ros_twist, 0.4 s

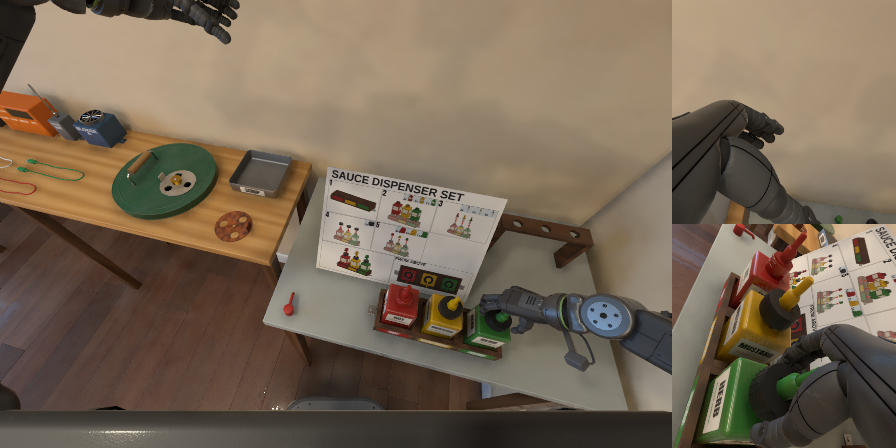R 315 -352 141, -1 -2 -100, 63 77 -2, 54, tips 13 6 105, 20 72 105, 5 73 106, -8 34 53, -18 32 49. L 563 142 610, 7 -81 -58, -99 -11 2, 81, tips 13 10 103, 18 -89 104, 3 -89 105, -11 -90 102, -24 -88 86. Base. Head 0 55. Camera 127 -1 769, 57 0 -82, 0 -100 0

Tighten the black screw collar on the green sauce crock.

right_twist: {linear: {x: -0.003, y: 0.002, z: 0.003}, angular: {x: 0.02, y: -0.01, z: 1.28}}
right_gripper: {position: 0.054}
right_thumb: {thumb_x: 0.000, thumb_y: 0.000, thumb_z: 0.000}
right_index: {index_x: 0.000, index_y: 0.000, index_z: 0.000}
right_middle: {middle_x: 0.000, middle_y: 0.000, middle_z: 0.000}
right_ring: {ring_x: 0.000, ring_y: 0.000, ring_z: 0.004}
right_little: {little_x: 0.000, little_y: 0.001, little_z: 0.003}
left_twist: {linear: {x: -0.003, y: 0.001, z: 0.001}, angular: {x: 0.00, y: 0.00, z: 0.00}}
left_gripper: {position: 0.081}
left_thumb: {thumb_x: 0.000, thumb_y: 0.000, thumb_z: 0.000}
left_index: {index_x: 0.000, index_y: 0.000, index_z: 0.000}
left_middle: {middle_x: 0.000, middle_y: 0.000, middle_z: 0.000}
left_ring: {ring_x: 0.000, ring_y: 0.000, ring_z: 0.000}
left_little: {little_x: 0.000, little_y: 0.000, little_z: 0.000}
cmd_vel: {linear: {x: 0.000, y: 0.000}, angular: {z: 0.000}}
head: {pan: 0.00, tilt: 0.00}
